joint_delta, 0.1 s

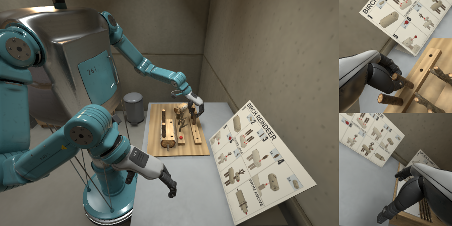R joints 15 37 3 119 35 -90 14, 452 -356 1056, 0 0 -100, 100 0 0, 96, tips 15 -12 123, 24 105 124, 6 106 125. L joints 28 26 -37 89 15 -60 33, 532 197 903, 5 0 -100, -100 8 -5, 12, tips 15 -33 124, 24 -60 125, 6 -60 125. Torso joints 433. Base. Camera 550 -574 1460, -17 79 -59, 97 22 1

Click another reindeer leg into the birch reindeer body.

R499500500499499501500500i499500500 L511512494521511480508488t501488496i499507498m500506498 B500500500
